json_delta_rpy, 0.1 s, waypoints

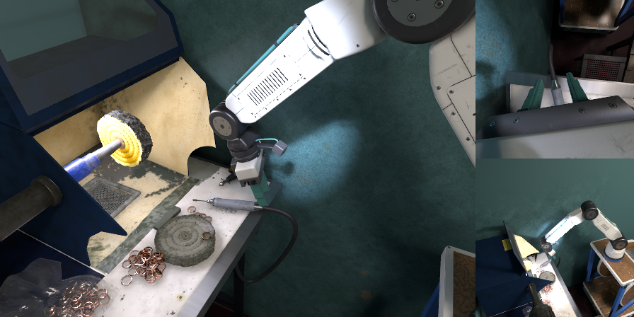R 754 -212 64, -32 -11 -94, -31 95 0, 45. Camera 514 396 629, 37 -73 -58, -89 -46 0

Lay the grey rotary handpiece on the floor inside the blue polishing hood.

{"arm": {"position": {"x": -3.6, "y": -6.3, "z": -32.6}, "rotation": {"roll": 0.0, "pitch": -0.1, "yaw": 0.0}}}
